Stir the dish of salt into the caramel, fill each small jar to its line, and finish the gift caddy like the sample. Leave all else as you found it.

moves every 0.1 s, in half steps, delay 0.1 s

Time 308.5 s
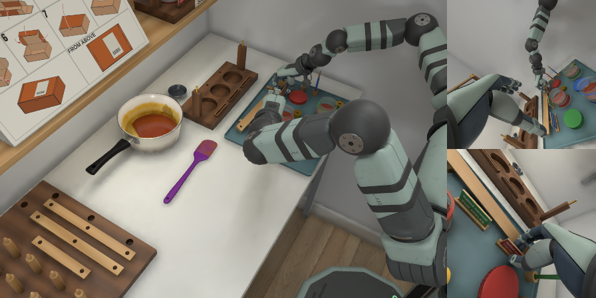C549 R559733524500600500414500551017t513524605i520553605m505555605r491534556e645657502 L543688445512587549478550416080t513510603i518411604m503410605r489410602e561617366

Ri501502501
Ri501503501
Rt500504500i500498500m500497500
Rt500505500i500495500m500496500
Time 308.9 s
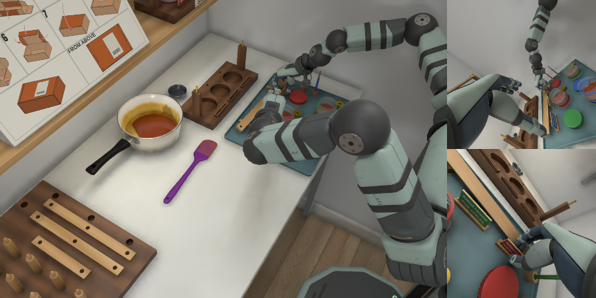C549 R559733524500600500414500551017t513524605i520553605m505555605r491534556e645657502 L543688445512587549478550416080t513510603i518411604m503410605r489410602e561617366

Rt500505500m500496500
Rt500505500i500495500m500495500
Rt500505500i500495500m500496500
Rt500505500i500495500m500495500
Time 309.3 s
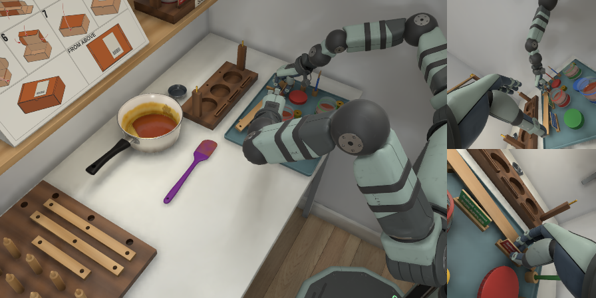C549 R559733524500600500414500551007t513529605i520548605m505550605r491534556e645657502 L543688445512587549478550416080t513510603i518411604m503410605r489410602e561617366

Rt500505500i500495500m500495500
Rt500501500i500499500m500495500
Rt500503499i499498499m500500499
Rt500508497i499496498m500499498r500500499
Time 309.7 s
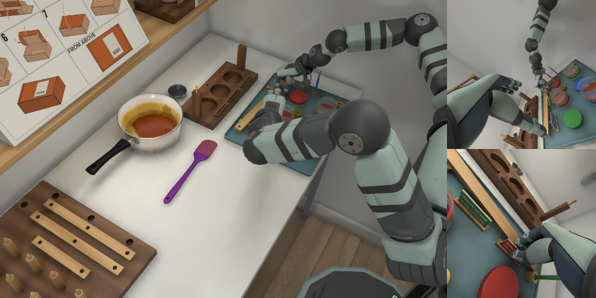C549 R559733524500600500414500551000t513532605i520545606m505545606r491534556e645657502 L543688445512587549478550416080t513510603i518411604m503410605r489410602e561617366

Rt501510496r500500497
Rt501509497m500498499
Ri499495498
Rm500497499r500500498
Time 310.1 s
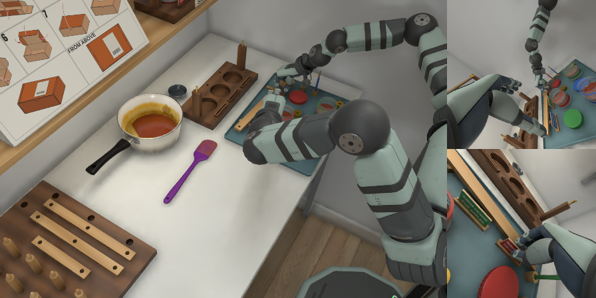C549 R559733524500600500414500551000t513534604i521545606m505546604r491534553e645657502 L543688445512587549478550416080t513510603i518411604m503410605r489410602e561617366

R501488497r500500498 L498500483501500502500
R501472497 L491504457503502505500
R494452492r500500498 L487508428506506508500
R480436483502500499500 L481512404507508510500
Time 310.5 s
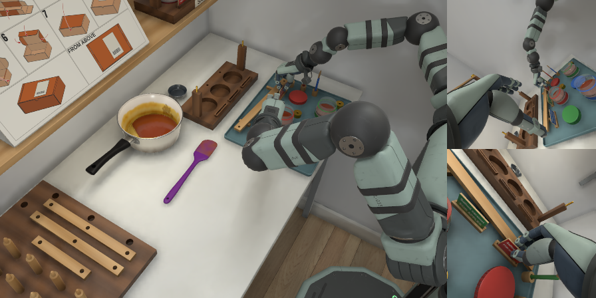C549 R559731524500600500414500551000t513533605i521544605m506546605r491534551e645656502 L542688441511586549477550417080t513510603i518411604m503410605r489410602e561616364

R456434472505500497500 L476514391506506511500e467504429
R429442460509500495500r500501498 L474514387506504511500e469504415
R411460452508500494500 L473514394502496508500e482502423
R402480448510500493500 L474514403496482502500e503492442
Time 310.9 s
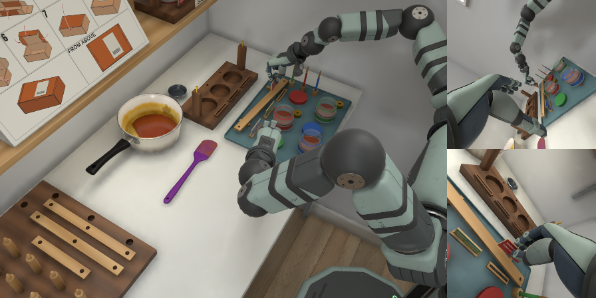C549 R548717518502600504414500551000t513533605i521544605m506546605r491535549e637649498 L537691417506584554469553421080t513510603i518411604m503410605r489410602e555616349

R399494447511500494500 L479510418491472496500e521484462
R402500448511500494500 L484506436487468493500e527480488
R405498449511502494500 L486504448486466491500e531478499
R403498449511502494500 L486504456486466491500
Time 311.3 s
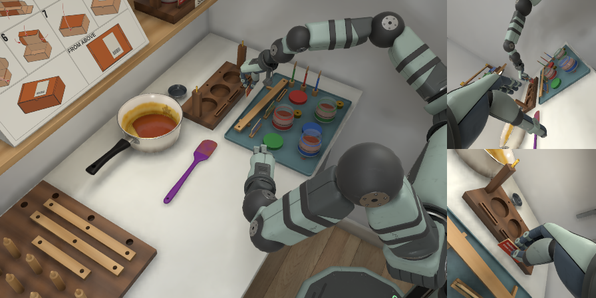C549 R527716507507599511414501551000t513533605i521544605m506546605r491535548e613647486 L531693401498588548488548413080t513510603i518411604m503410605r489410602e558613340

R409506451510500497500 L486504456486466491500
R420516456508500498500 L485504454485466490500
R447522469506500499500 L486504456485466490500e529486521
R478524484 L486504457486468491500e524490546
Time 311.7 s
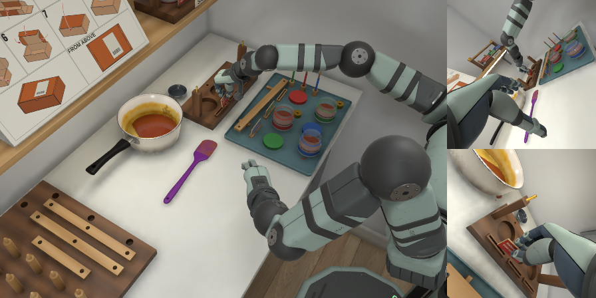C549 R509718498511598516415501552000t513533605i521544605m506546605r491535548e592656465 L528694392494592539511540409080t513510603i518411604m503410605r489410602e566609339

R497522499 L487502459486466491500e521494561
L488502461486466491500e518500563
L486504457486466491500e517500550
L485506454486466491500e515504549
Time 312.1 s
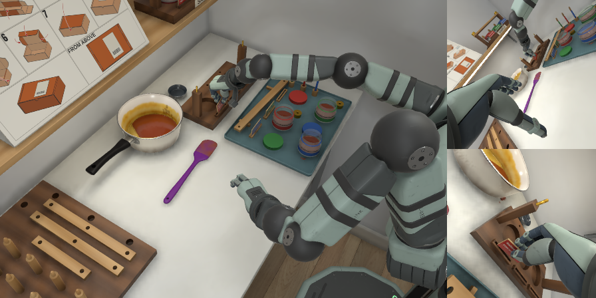C549 R506722496510598518415500552000t513533605i521544605m506546605r491535548e588661460 L524696382492596527539528412080t513510603i518411604m503410605r489410602e571607350

L485504454486466491500e511508551
L486504457486468491500e512508544
L485504458486466491500e513506534
L485504458486466491500e511506530
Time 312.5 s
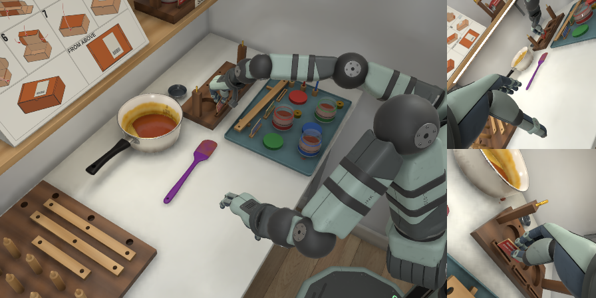C549 R506722496510598518415500552000t513533605i521544605m506546605r491535548e588661460 L520697372493599515562516423080t513510603i518411604m503410605r489410602e575607359

L484504457486466491500e510508531
L485504454486466491500e505512531
L486504460489470492500e505508522
L488502468490474494500e503506514
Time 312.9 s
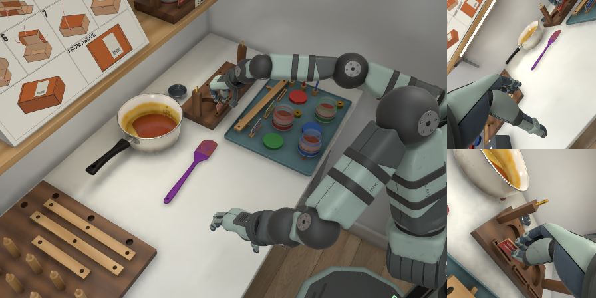C549 R506722496510598518415500552000t513533605i521544605m506546605r491535548e588661460 L516699362498600504580504440080t513510603i518411604m503410605r489410602e578609365

L493500479494484497500
hold
hold
L503500501500500500500
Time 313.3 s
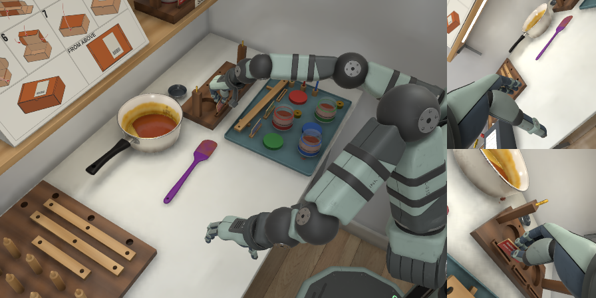C549 R506722496510598518415500552000t513533605i521544605m506546605r491535548e588661460 L515699358500600500585500448080t513510603i518411604m503410605r489410602e578609367

hold
hold
hold
R506500499
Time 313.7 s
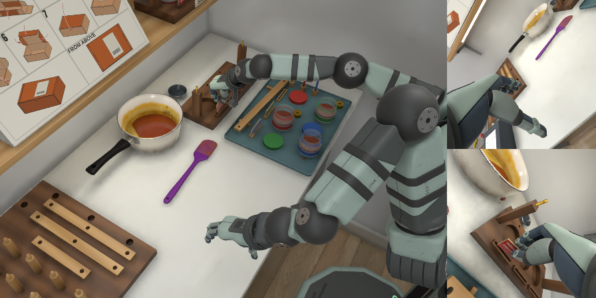C549 R506722496510598518415500552000t513533605i521544605m506546605r491535548e588661460 L515699358500600500585500448080t513510603i518411604m503410605r489410602e578609367

R509500500 L504498500
R510498502t502508498 L505498502
hold
hold
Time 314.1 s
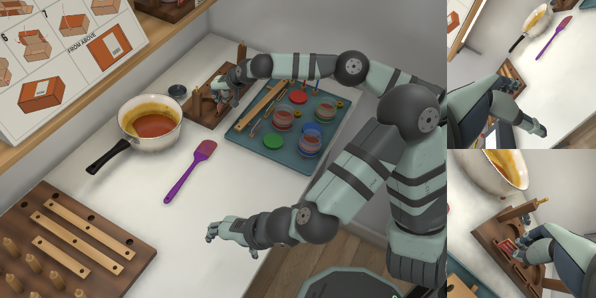C549 R507722496510598518415500552000t513533605i521544605m506546605r491535548e589660461 L515699359500600500585500448080t513510603i518411604m503410605r489410602e579609367

hold
R502502495504506503500 L502500499
R500504491506510506500
R501504493503508505500
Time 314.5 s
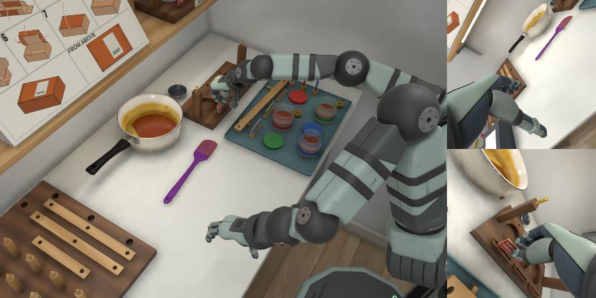C549 R507722496510598519415498553000t513533605i521544605m506546605r491535548e589660461 L515699359500600500585500448080t513510603i518411604m503410605r489410602e579609368

R504502498502504504500
R504502500
R504502503
R502504504
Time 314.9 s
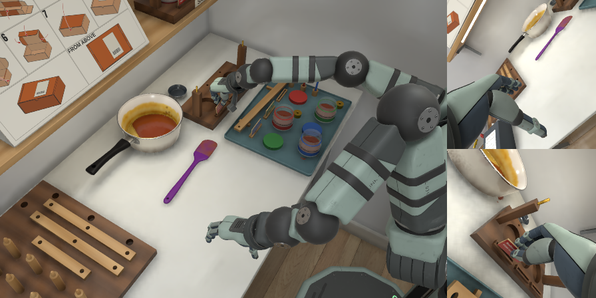C549 R506723495508598520418495556000t513533605i521544605m506546605r491535548e588661461 L515699359500600500585500448080t513510603i518411604m503410605r489410602e579609367

R502504504
hold
R503502501
R504502503
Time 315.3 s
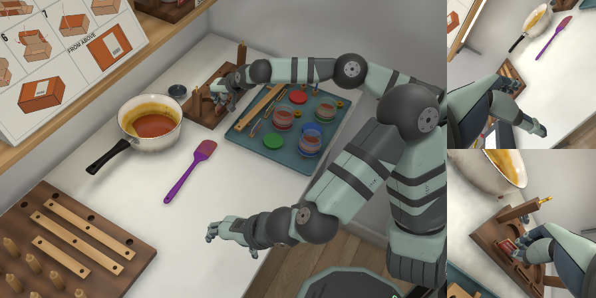C549 R506724496508598520418495557000t513533605i521544605m506546605r491535548e588662460 L515699359500600500585500448080t513510603i518411604m503410605r489410602e579609367

R504502503
R504502500
R504504495
R503504494
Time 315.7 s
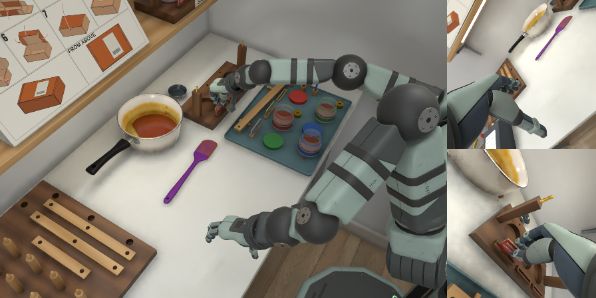C549 R506725497508598520418495557000t513533605i521544605m506546605r491535548e588663460 L515699359500600500585500448080t513510603i518411604m503410605r489410602e579609367

R503504494t502509497i499497499
R505504497495500503500
R506504499489500506500
R505502502488500507500
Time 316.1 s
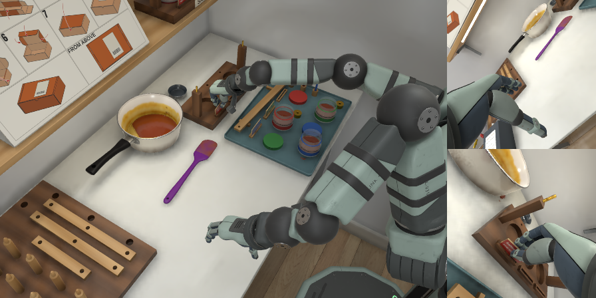C549 R506726496507598518418496557000t513534605i521545606m506546605r491535548e588663461 L515699359500600500585500448080t513510603i518411604m503410605r489410602e579609368

R505502502489500508500
R506502503489500508500
R506500503488500507500
R506502503486500507500
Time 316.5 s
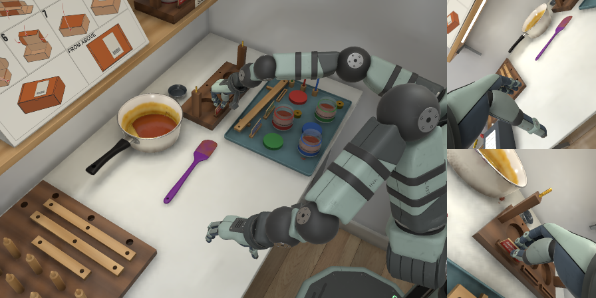C549 R506727496502600509418496557000t514534605i521545606m506546605r491535548e591661467 L515699359500600500585500448080t513510603i518411604m503410605r489410602e579609367

R506502503489500508500
R506500503494500506500
hold
hold
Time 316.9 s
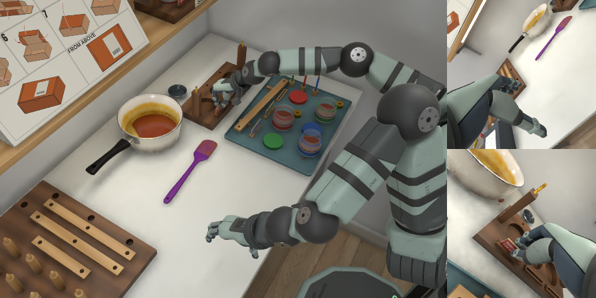C549 R506727497497600502418497557000t514534605i521545606m506546605r491535548e594661471 L515699359500600500585500448080t513510603i518411604m503410605r489410602e579609367

hold
hold
Rt501506498m499498499
Rt500502500i500499500m500499500
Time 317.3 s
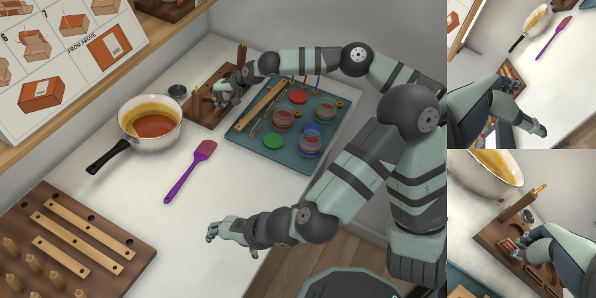C549 R506727497497600502418497557000t514534605i521545606m506546605r491535548e594661471 L515699359500600500585500448080t513510603i518411604m503410605r489410602e579609367

Rt500499500i500501500m500501500
hold
Rt500499500i500501500m500501500
Ri500501500m500501500
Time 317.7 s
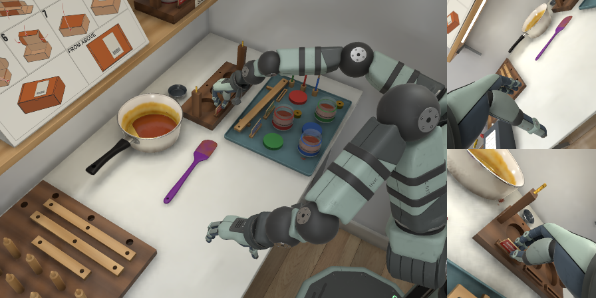C549 R506727497497600502418497557002t513532605i521546606m506547605r491535548e594661471 L515699359500600500585500448080t513510603i518411604m503410605r489410602e579609368

Rt500497500i500503500m500503500
Rt500494500i500507500m500507500r500499502
Rt500492499i499508500m500508500r500499504
Rt500494499m500505500r500499505
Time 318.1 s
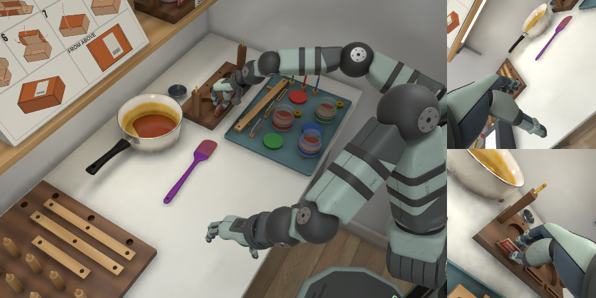C549 R506727497497600502418497557010t513528605i521551606m506552605r492535549e594661471 L515699359500600500585500448080t513510603i518411604m503410605r489410602e579609368

Rr500500505
Rr500500503
Rr500500502
hold
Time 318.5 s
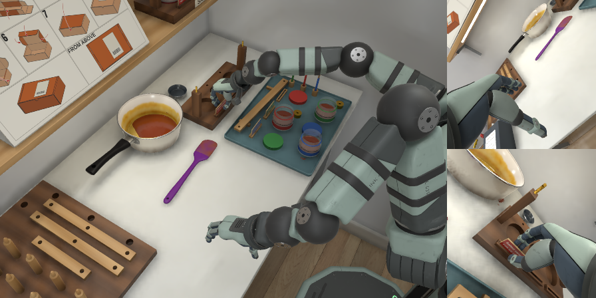C549 R506727497497600502418497557018t513524604i520555606m506555605r492534555e594661471 L515699359500600500585500448080t513510603i518411604m503410605r489410602e579609368

hold
R504470498
R509446500
R541446505
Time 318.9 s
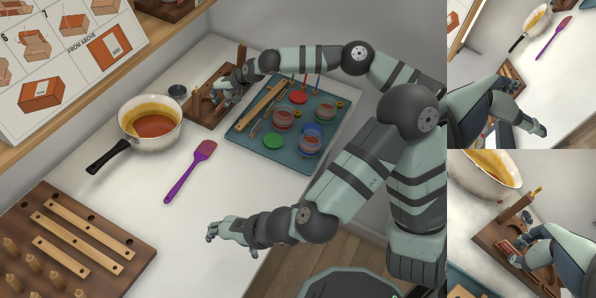C549 R506725497497600502418497557019t513524604i520555606m506555605r492534555e594660471 L515699359500600500585500448080t513510603i518411604m503410605r489410602e579609367

R580466510499498498500
R604488513496498497500
R611504514496498497500
R612514511
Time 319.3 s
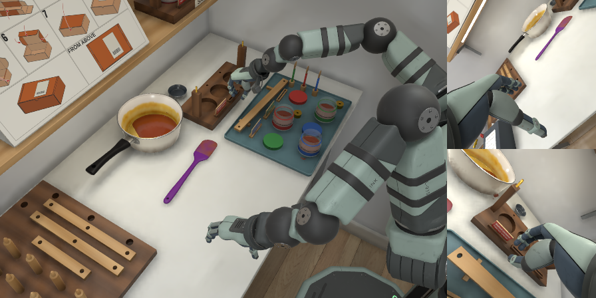C549 R520718499498600502417497556019t513524604i520555606m506555605r492534555e608650482 L515699358500600501585500448080t513510603i518411604m503410605r489410602e579609367

R608514508498498496500
R594510507498496496500
R573508505
R539504502
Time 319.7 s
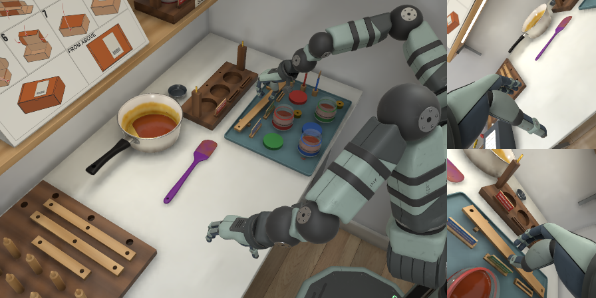C549 R542720502499600501417499555019t513524604i520555606m506555605r492534555e627647494 L515699359500600500585500448080t513510603i518411604m503410605r489410602e578609367

hold
hold
hold
hold
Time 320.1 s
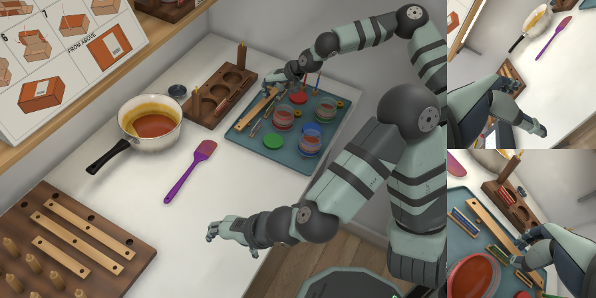C549 R547721502500600500416500555019t513524604i520555606m506555605r492534555e631647496 L515699359500600500585500448080t513510603i518411604m503410605r489410602e578609368

R504498498
R504514498500496500500
R502544499500492500500
R502560499498492501500
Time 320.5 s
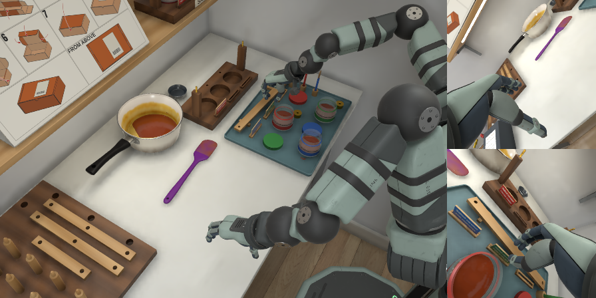C549 R547723502500600500415500553019t513524604i520555606m506555605r492534555e631647496 L515699359500600500585500448080t513510603i518411604m503410605r489410602e579609368

R502550499
R501530497
hold
R501500497
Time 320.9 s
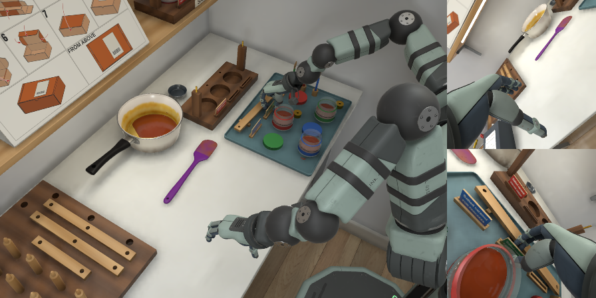C549 R547733502500600499414500551019t513524604i520555606m506555605r492534555e630652497 L515699359500600500585500448080t513510603i518411604m503410605r489410602e578609368

hold
hold
hold
hold
